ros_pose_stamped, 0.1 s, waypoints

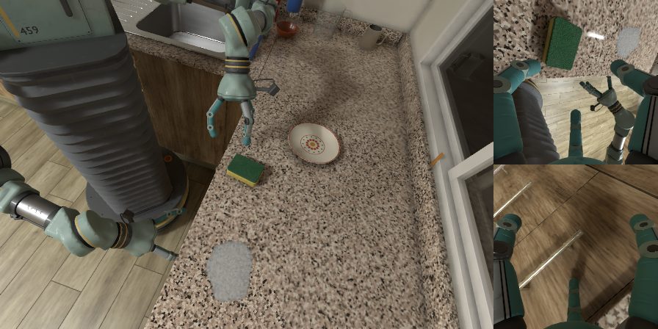R 591 89 131, 15 66 -74, 19 71 68, 142, tips 0 -82 147, 71 41 147, -65 33 150. L 471 326 362, 49 -19 -85, 87 0 50, 100, tips 0 58 147, 51 -29 146, -50 -29 147. Camera 828 107 845, -44 34 -83, 46 88 11
right_pose: {position: {x: 0.5907, y: 0.0895, z: 0.1308}, orientation: {x: 0.114, y: 0.925, z: 0.361, w: 0.036}}
right_gripper: {position: 0.1416}
right_thumb: {thumb_x: 0.0000, thumb_y: -0.0819, thumb_z: 0.1467}
right_index: {index_x: 0.0707, index_y: 0.0408, index_z: 0.1467}
right_middle: {middle_x: -0.0649, middle_y: 0.0333, middle_z: 0.1496}
left_pose: {position: {x: 0.4708, y: 0.3263, z: 0.3622}, orientation: {x: 0.696, y: 0.663, z: 0.116, w: 0.249}}
left_gripper: {position: 0.1002}
left_thumb: {thumb_x: 0.0000, thumb_y: 0.0580, thumb_z: 0.1465}
left_index: {index_x: 0.0505, index_y: -0.0290, index_z: 0.1464}
left_middle: {middle_x: -0.0502, middle_y: -0.0291, middle_z: 0.1468}

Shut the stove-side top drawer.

right_pose: {position: {x: 0.5925, y: 0.0960, z: 0.1312}, orientation: {x: 0.103, y: 0.930, z: 0.352, w: 0.027}}
right_gripper: {position: 0.1421}
right_thumb: {thumb_x: 0.0000, thumb_y: -0.0818, thumb_z: 0.1467}
right_middle: {middle_x: -0.0812, middle_y: 0.0506, middle_z: 0.1402}
left_pose: {position: {x: 0.4709, y: 0.3264, z: 0.3620}, orientation: {x: 0.697, y: 0.661, z: 0.117, w: 0.250}}
left_gripper: {position: 0.0994}
left_thumb: {thumb_x: 0.0000, thumb_y: 0.0576, thumb_z: 0.1469}
left_index: {index_x: 0.0501, index_y: -0.0288, index_z: 0.1461}
left_middle: {middle_x: -0.0505, middle_y: -0.0292, middle_z: 0.1460}
